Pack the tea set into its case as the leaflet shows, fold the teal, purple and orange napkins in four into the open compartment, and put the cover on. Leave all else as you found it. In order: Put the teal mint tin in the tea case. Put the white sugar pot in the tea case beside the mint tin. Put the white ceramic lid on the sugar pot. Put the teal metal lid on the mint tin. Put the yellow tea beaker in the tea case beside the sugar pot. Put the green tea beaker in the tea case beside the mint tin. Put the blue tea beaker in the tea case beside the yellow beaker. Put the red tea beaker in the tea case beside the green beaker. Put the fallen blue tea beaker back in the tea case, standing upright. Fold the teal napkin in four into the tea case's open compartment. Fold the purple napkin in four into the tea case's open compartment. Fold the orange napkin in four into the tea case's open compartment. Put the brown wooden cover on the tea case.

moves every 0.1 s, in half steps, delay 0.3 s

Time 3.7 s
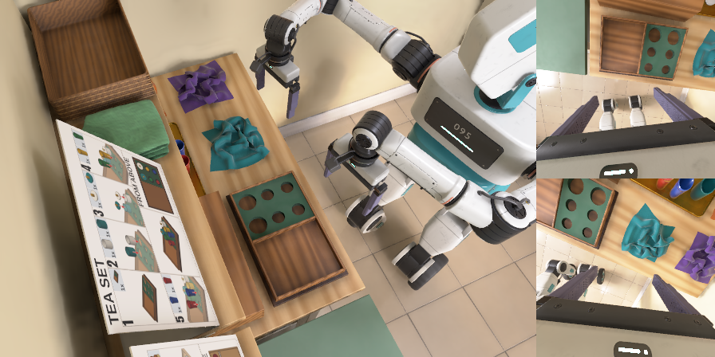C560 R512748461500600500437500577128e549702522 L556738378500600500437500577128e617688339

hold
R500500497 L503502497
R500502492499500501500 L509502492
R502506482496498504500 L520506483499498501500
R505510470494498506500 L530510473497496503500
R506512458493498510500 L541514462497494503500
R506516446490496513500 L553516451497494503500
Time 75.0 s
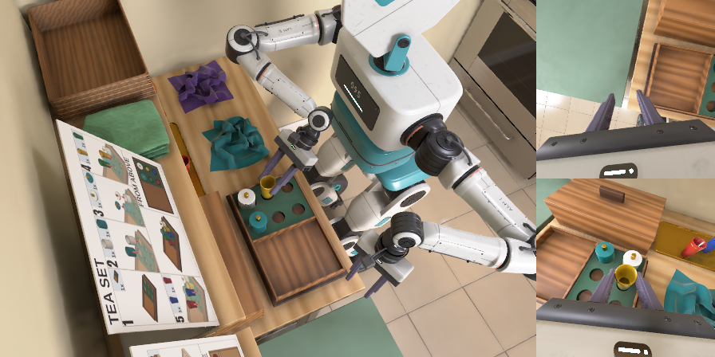C560 R505783407446574461441500581047e487711479 L564769328481597482431500572051e651713329

R500512500
R500512500
R500512500
R501510499
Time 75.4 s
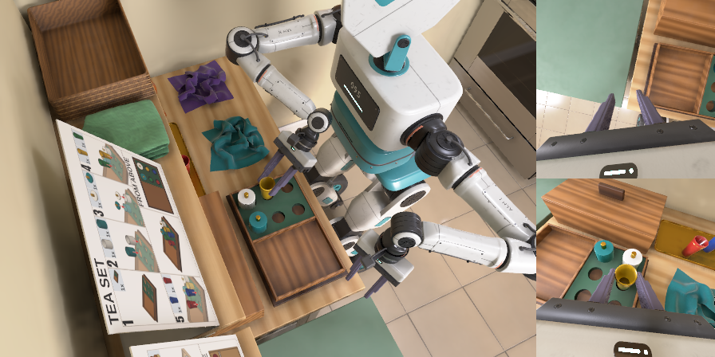C560 R505785407446574461441500581047e487712479 L564769328481597482431500572051e651713329

R500510500
R500508500
R500506500
R500504500
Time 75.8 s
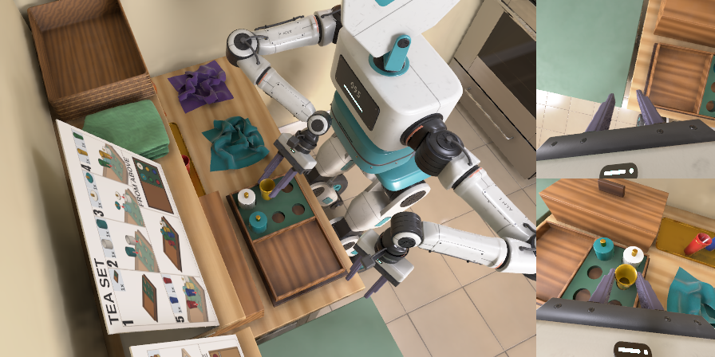C560 R505788407446574461441500581047e487714479 L564769328481597482431500572051e651713329

hold
hold
R500502500500500500512
hold
hold
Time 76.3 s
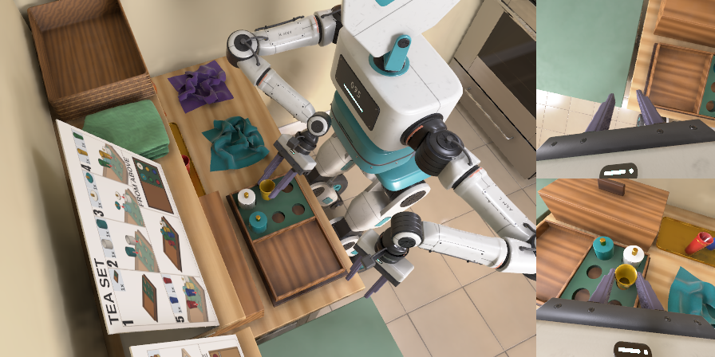C560 R505789407446574460441500581047e487714479 L564769328481597482431500572051e651713329

hold
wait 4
R501496501
R501492501
R503486503
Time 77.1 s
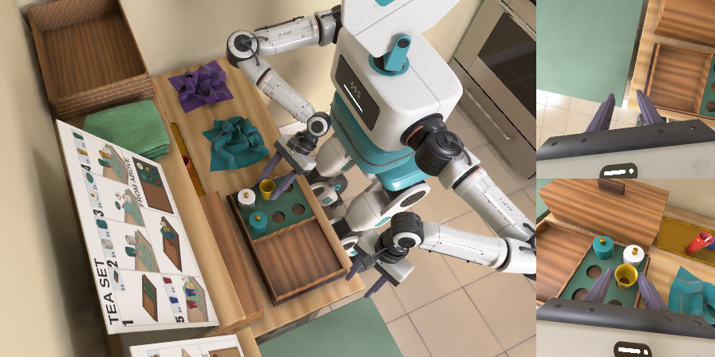C560 R505789407446574461441500581059e487715479 L564769328481597482431500572051e651713329

R504480504
R506472506
R506466509500500500503
R496470518
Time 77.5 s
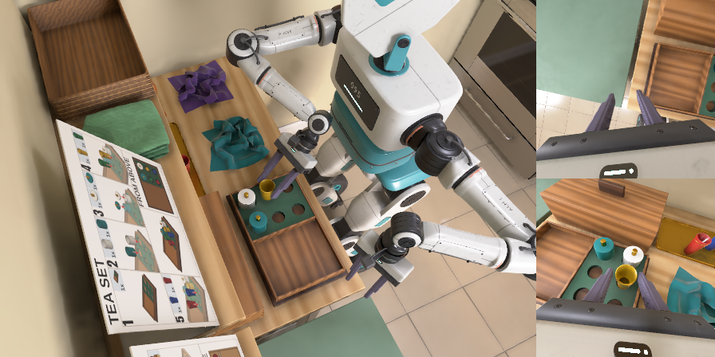C560 R506787407446574460441500581059e487714479 L564769328481597482431500572051e651713329

R481474527
R464480538500502500500
R449486548
R434492556500502500500
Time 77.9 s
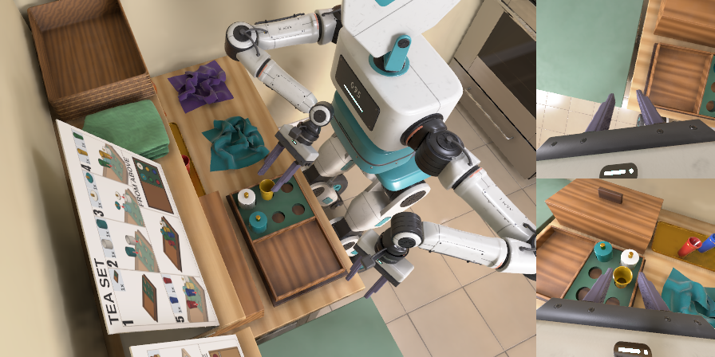C560 R506780410446574460441500581060e486710481 L564769328481597482431500572051e651713329

R427494560500504500500
R424496563
R423496561501502501503
R423496564
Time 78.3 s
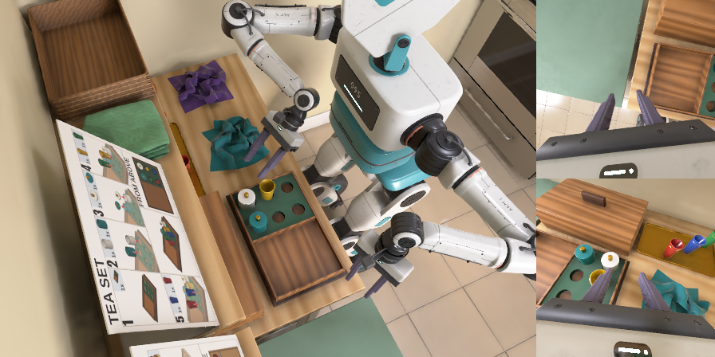C560 R494777421445574461442500582062e483705498 L564769328481597482431500572051e651713329

R423496564500504500500
R423496564
R423496561500504500500
R424496563
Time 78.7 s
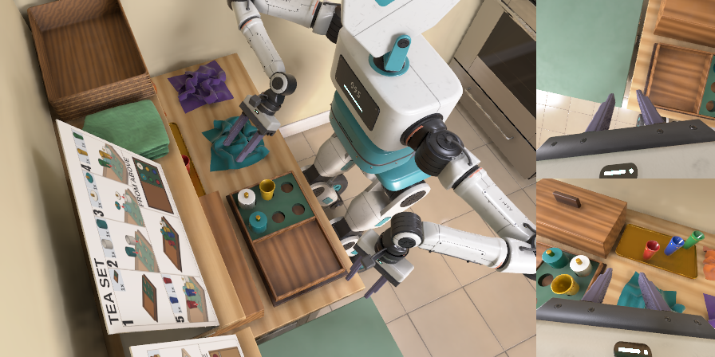C560 R477777435445574462444500583062e486703523 L564769328481597482431500572051e651713329

R424496563
R422496560501504501500e535502553
R422500554e528498540
R419504546e520500526
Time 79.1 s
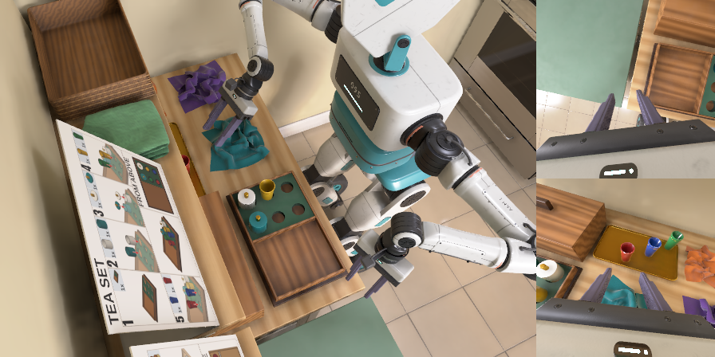C560 R460776449444574463445500584065e494704544 L564769328481597482431500572051e651713329

R419506540500502500500
R418510533
R415514527
R416516523
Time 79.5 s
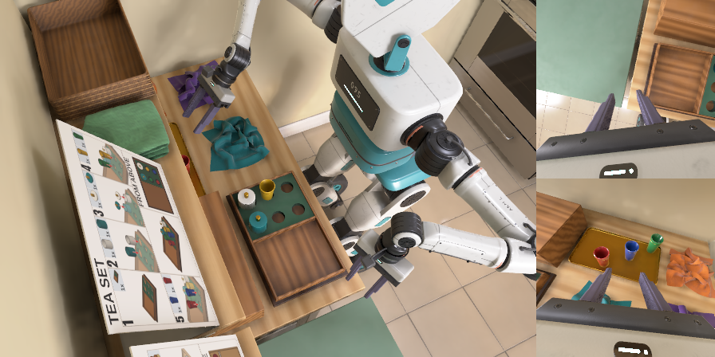C560 R443776460443574464447500585065e501704553 L564769328481597482431500572051e651713329

R418514519
R422514512
R425514504e475498463
R431514492e471496453
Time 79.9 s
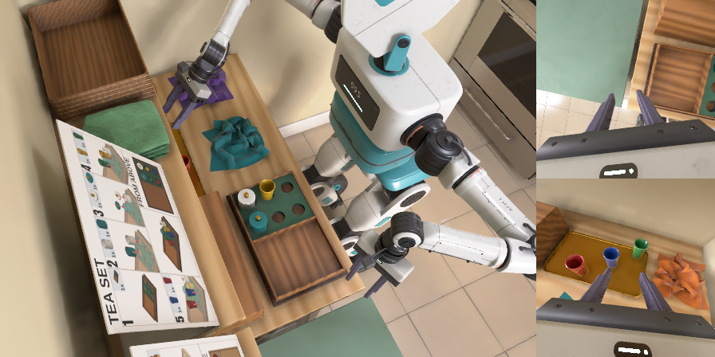C560 R425779466443574464447500585065e500705552 L564769328481597482431500572051e651714329

R438516482e469502449
R444516474e472504446
R449516471
R458518474
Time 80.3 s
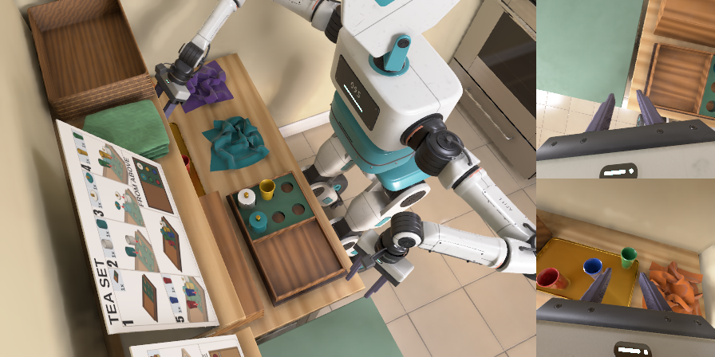C560 R409782466443574464447500585065e494705544 L564769328481597482431500572051e651714329

R465520478
R472522483
R478524486
R483520489
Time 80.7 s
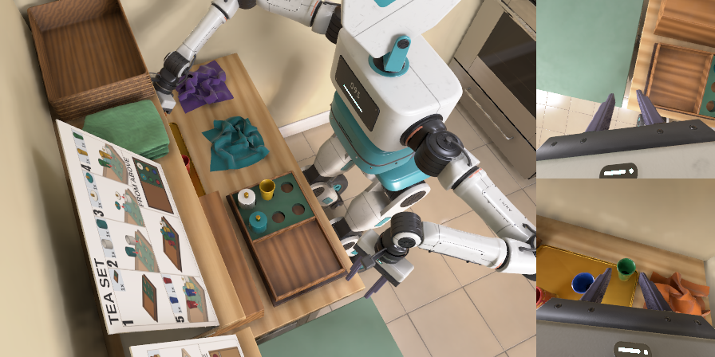C560 R398786460443574465447500585065e488707532 L564769328481597482431500572051e651714329

R486516491
R490512496
R493508499
hold
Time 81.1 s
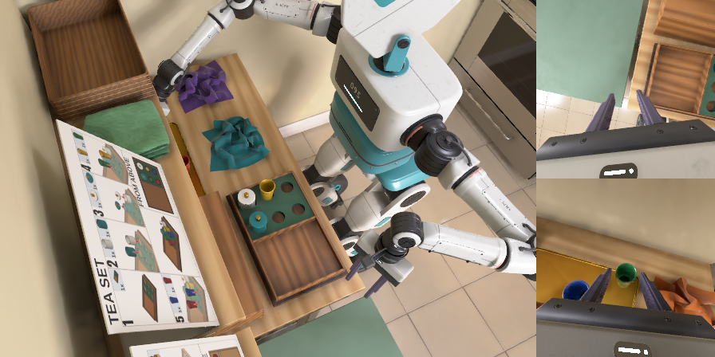C560 R394791457443574465447500585065e486711525 L564769328481597482431500572051e651714329

hold
hold
R500500500500500500475
hold
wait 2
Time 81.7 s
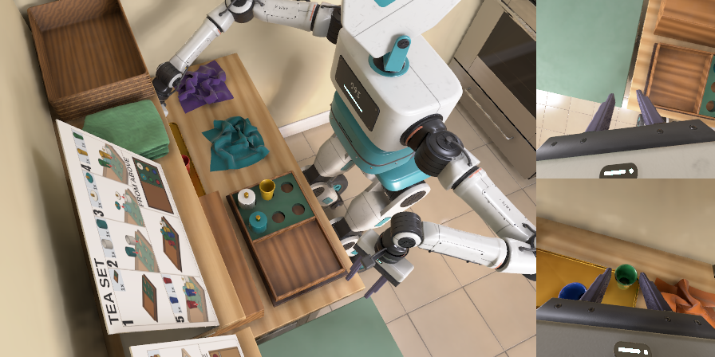C560 R393792456443574465447500585065e485713523 L564769328481597482431500572051e651714329

hold
hold
hold
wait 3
R500496500
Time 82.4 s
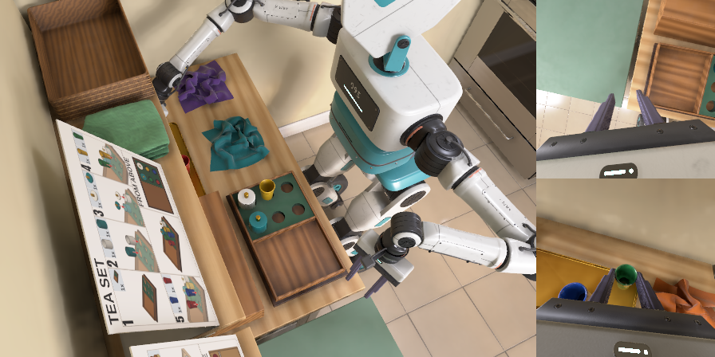C560 R393792456443574465447500585047e485713523 L564769328481597482431500572051e651714329

R501494501
R504488504
R508484506
R518480510
R528478517
R539478523
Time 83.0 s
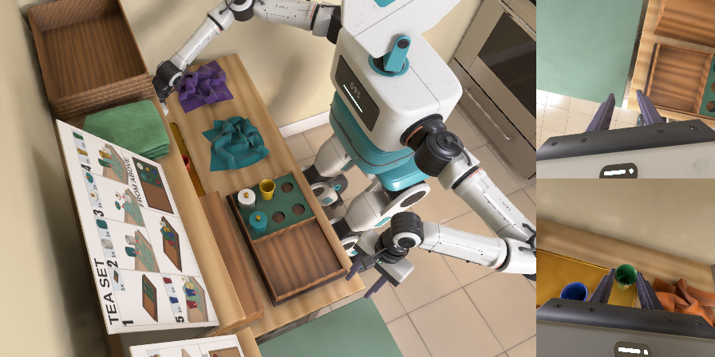C560 R393791457443574465447500585047e485712524 L564769328481597482431500572051e651714329

R546480527
R552482530
R558482530
R563482530
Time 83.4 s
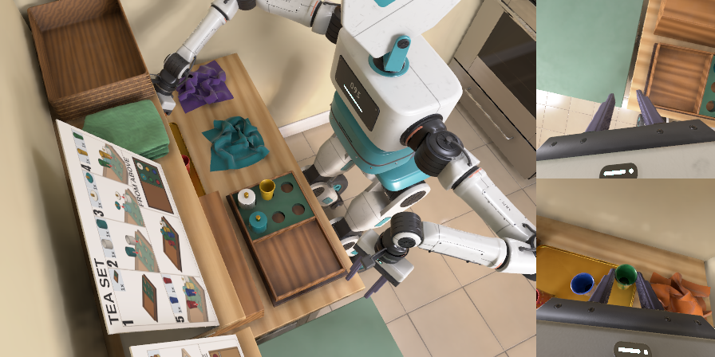C560 R400786461443574465447500585047e488708532 L564769328481597482431500572051e651714329

R565482526
R569480519
R573480512
R579478506
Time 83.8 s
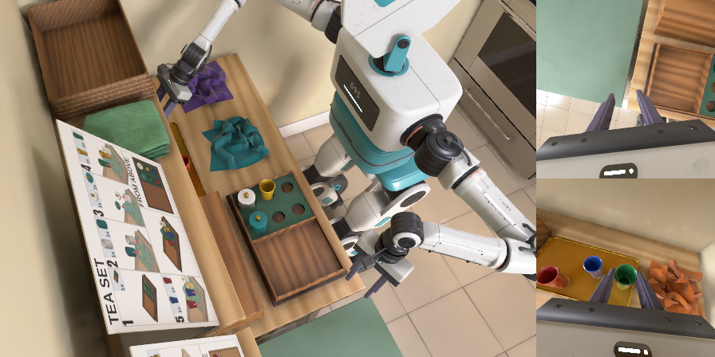C560 R413782468443574465447500585047e495705545 L564769328481597482431500572051e651714329

R582480501
R584480494
R582482487
R579482475500498500500
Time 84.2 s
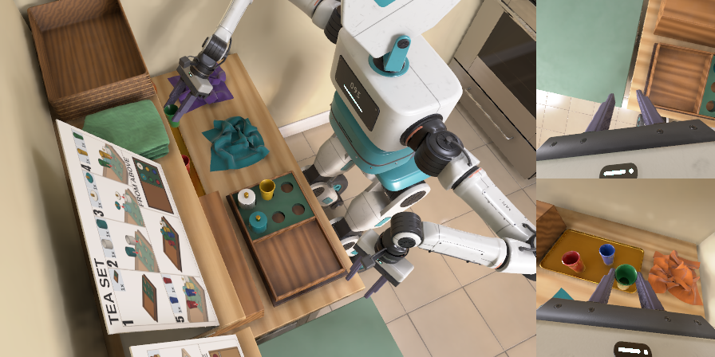C560 R430777470443574465447500585047e503706556 L564769328481597482431500572051e651714329

R577486464500496500500
R575488451
R574490441500496497500
R574490436500494497500
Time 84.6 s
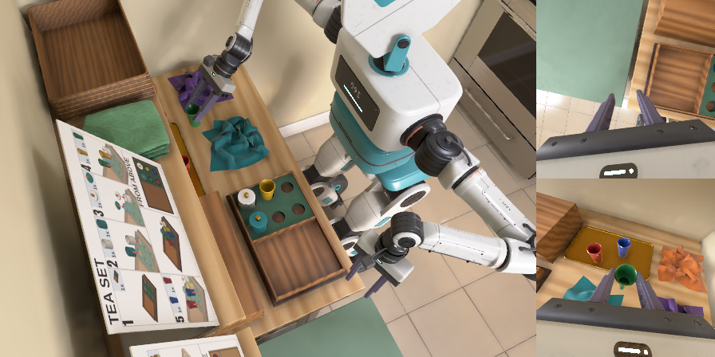C560 R447773466443574464447500585047e507707561 L564769328481597482431500572051e651714329

R573492434500494500500
R571492433500496500500e450478429
R570490434500496500500e451476419
R573490434500494500500e456480415
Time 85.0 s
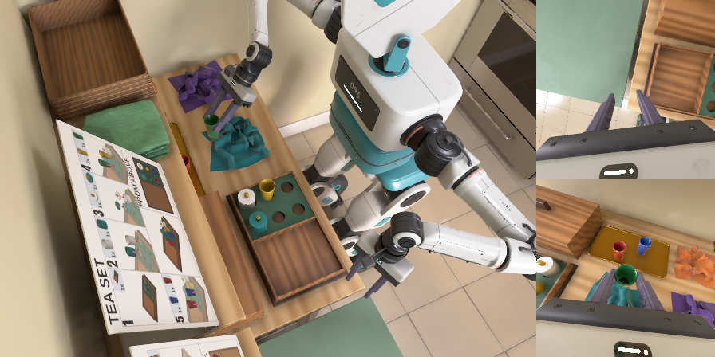C560 R464771453444574463444500583047e501705554 L564769328481597482431500572051e651714329

R573492434499494499500e463486402
R570490434499494499500e470484395
R570490434
R566492433500494500500
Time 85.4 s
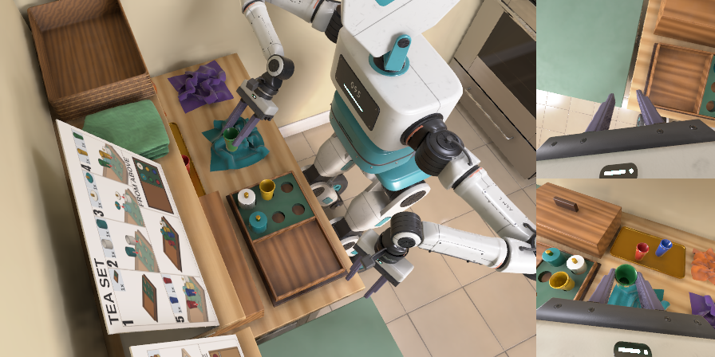C560 R479769439446574461441500581047e491700536 L564769328481597482431500572051e651713329

R560494430500494500500
R553496426500494500500e502482391
R549498424499492499500e514480397
R545498423499492499500e516490411
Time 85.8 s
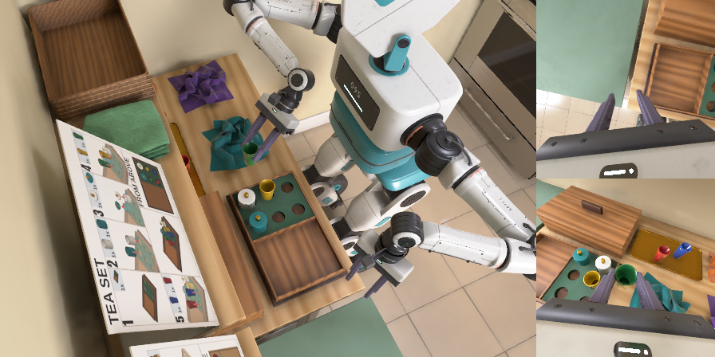C560 R494767424447574459438500579047e485697512 L564769328481597482431500572051e651713329

R542498420499492499500e519500417
R540500421500492500500e522504420
R539500425499492501500e523508427
R532508435499494501500
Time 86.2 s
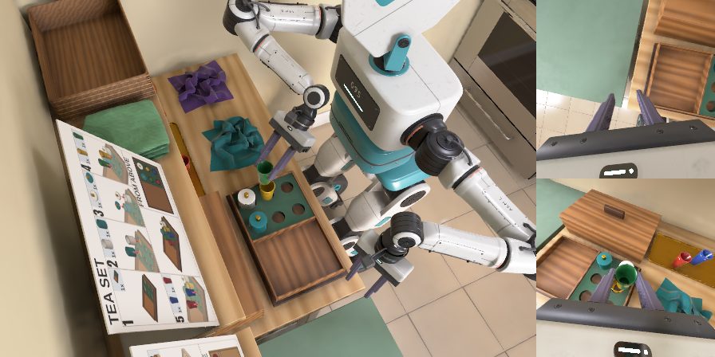C560 R504767408449574457435500576047e486694490 L564769328481597482431500572051e651713329

R526516447499494499500
R517526463
R512534477
R504540487
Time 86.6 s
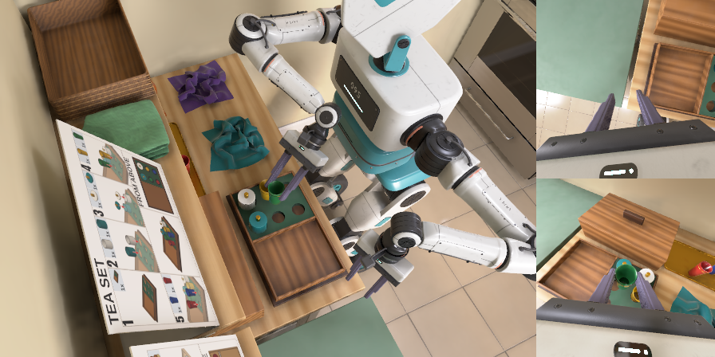C560 R512768392451574454431500573047e491696473 L564769328481597482431500572051e651714329

R500542494
R499540499
R500532500
R500520500
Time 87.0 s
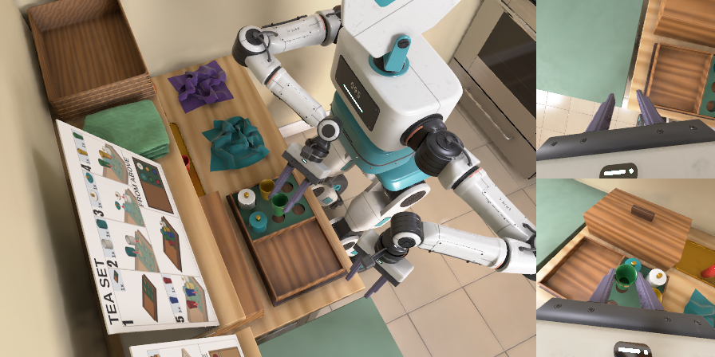C560 R514776388452574453431500572047e493701467 L564769328481597482431500572051e651714329

R500512500
R500506500
hold
hold
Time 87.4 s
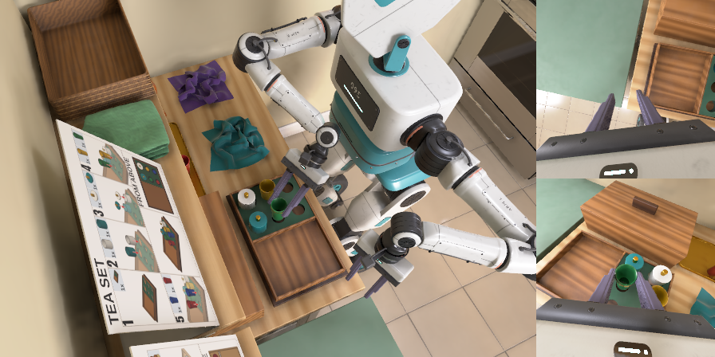C560 R513782387452574453431500572047e494705466 L564769328481597482431500572051e651714329

hold
R500500500
R500502500
R501506501
R501508501
R501510501
R500510500
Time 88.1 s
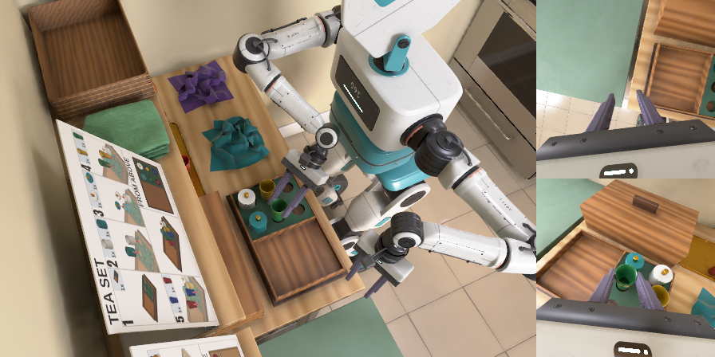C560 R513783387452574453431500572047e494705466 L564769328481597482431500572051e651714329

R500510500
R500510500
R500512500
R500512500
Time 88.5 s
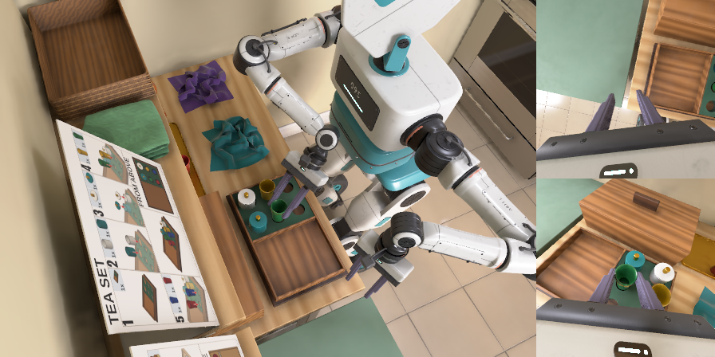C560 R514785388452574453431500572047e494707465 L564769328481597482431500572051e651714329

R500510500
R500508500
R500508500
hold
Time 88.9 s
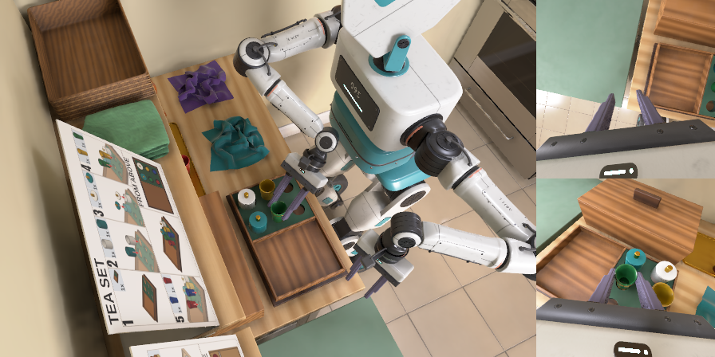C560 R514788388452574453431500572047e494708465 L564769328481597482431500572051e651714329

hold
hold
R500500500500500500512
hold
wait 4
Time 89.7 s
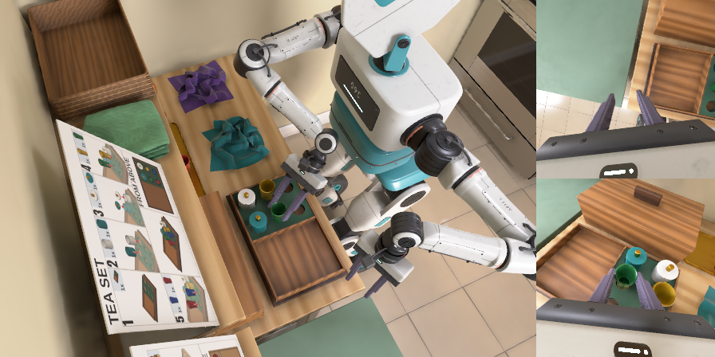C560 R514789388452574453431500572047e494709464 L564769328481597482431500572051e651714329

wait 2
R501496501
R501492501
R503484503
R504478504
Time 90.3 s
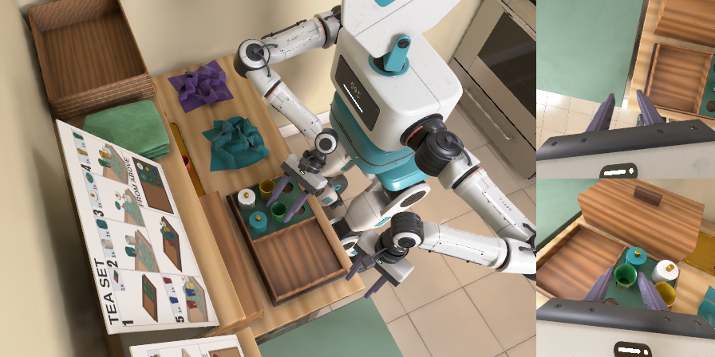C560 R514789388452574453431500572059e494709464 L564769328481597482431500572051e651714329

R507472507
R507468510
R500466517
R491470525
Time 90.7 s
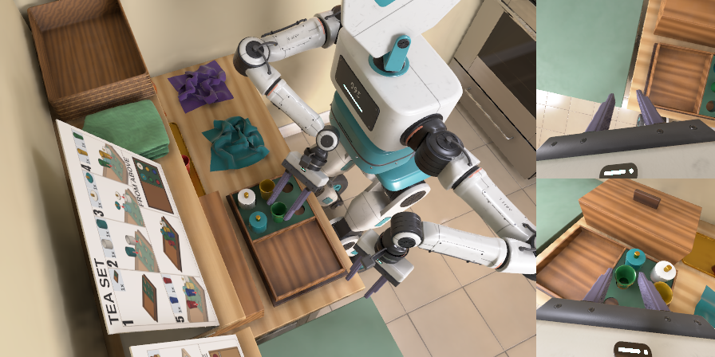C560 R514786388452574453431500572059e494707465 L564769328481597482431500572051e651714329

R478476535501500499500
R466482545503502497500
R453488555503502497500
R444492560503502497500
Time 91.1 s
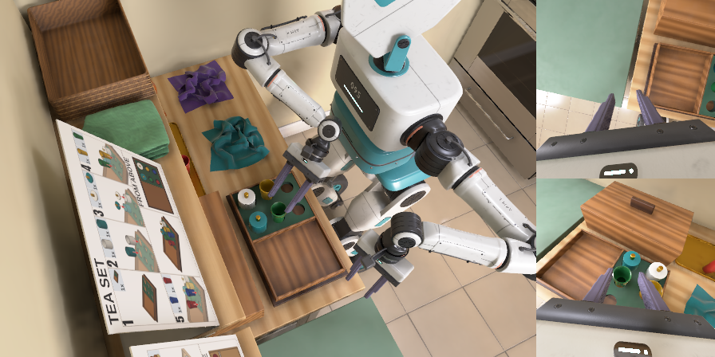C560 R514779392452574453430500572059e492702468 L564769328481597482431500572051e651714329

R440494564503504497500
R437492567503504497500
R436494566506502497500
R433496563506502497503
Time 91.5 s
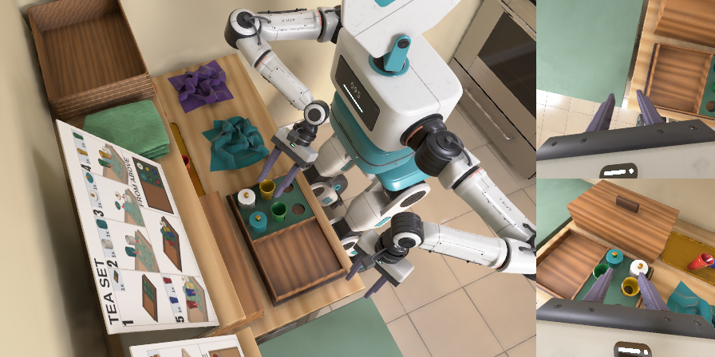C560 R505776403453576455431501573059e487699484 L564769328481597482431500572051e651714329

R429498559504504496500
R425500557
R419502554503502497500
R416504552504502496500
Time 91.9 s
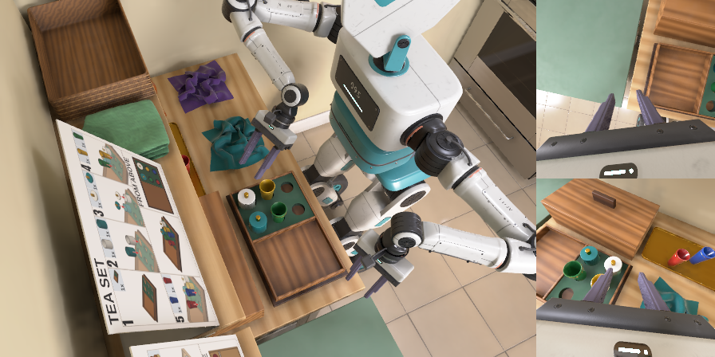C560 R491774418454578458433500574059e485696506 L564769328481597482431500572051e651714329

R413504549504504496500
R413506549504504496503
R413506549e517502543
R413504549503502497500e515498536
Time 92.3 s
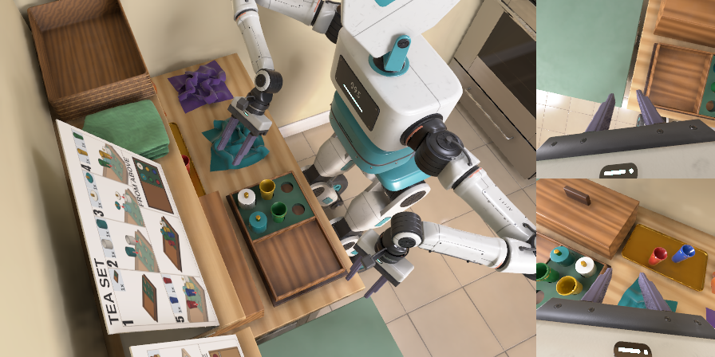C560 R474775430456581460434501575062e488697526 L564769328481597482431500572051e651714329

R415504550506502497500
R416506549506502497500
R416506543503502497500
R419510537503502497500
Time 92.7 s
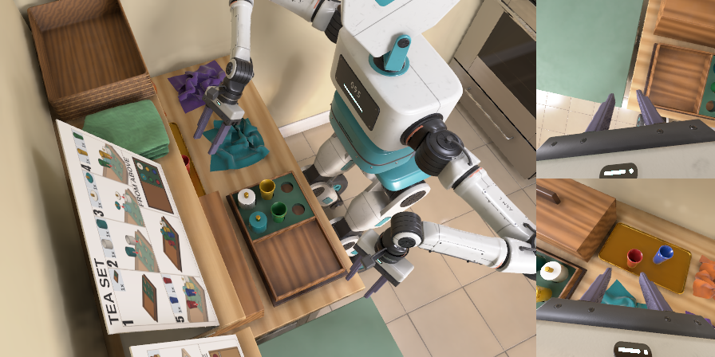C560 R455776440458583463435501576065e491697536 L564769328481597482431500572051e651713329

R425514523503502497500
R432518508
R443524494
R452530485501502501500
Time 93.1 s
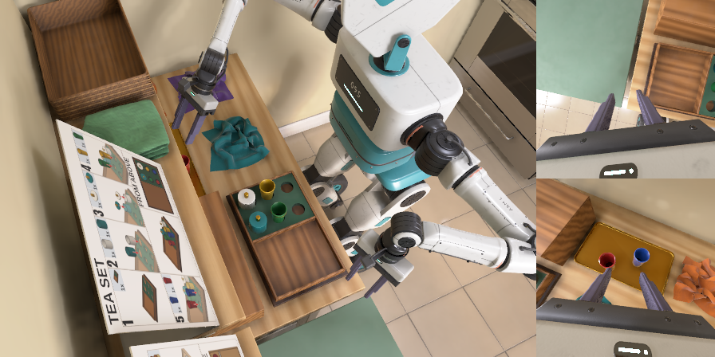C560 R436778450460585466436500577065e492699539 L564769328481597482431500572051e651713329

R462532481
R469530480
R476530484
R482528487
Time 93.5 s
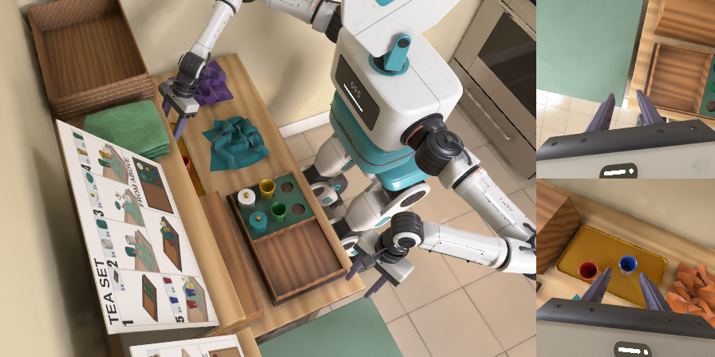C560 R424783449460586467437500578065e489702532 L564769328481597482431500572051e651713329

R487524490
R490520493
R493514496
R497508497e499498493
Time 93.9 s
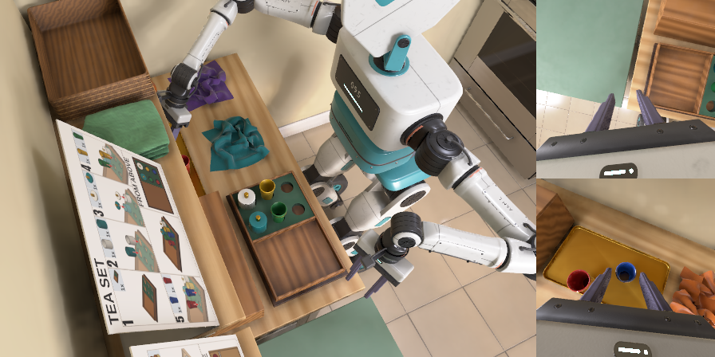C560 R418789446460586468437500578065e486706525 L564769328481597482431500572051e651713329

R499502499
hold
hold
R499502501500500500475
